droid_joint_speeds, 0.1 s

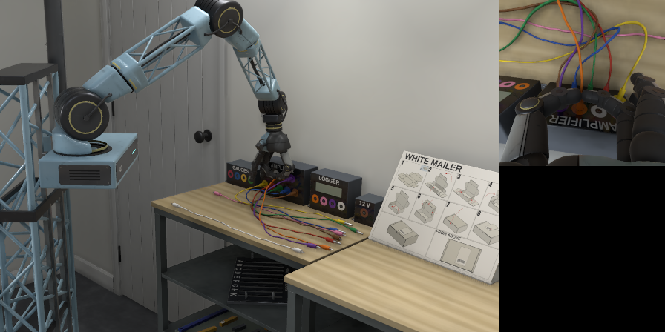R joints -25 53 24 91 -36 41 -71, 630 485 93, 8 -1 -100, -75 66 -7, 0, tips 0 -12 159, 30 94 177, 0 9 161, -30 95 176. Torso joints 656. Base. Camera 547 -1797 757, -1 97 -26, 100 1 1

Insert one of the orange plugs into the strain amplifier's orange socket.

[0.00, 0.00, 0.00, 0.00, 0.00, 0.00, 0.00, 0.97, 0.000, -0.060, 0.020, 0.000, 0.075, -0.052, 0.000, 0.080, 0.020, 0.000, 0.085, -0.061, 0.000, -0.004, 0.000, -0.01]
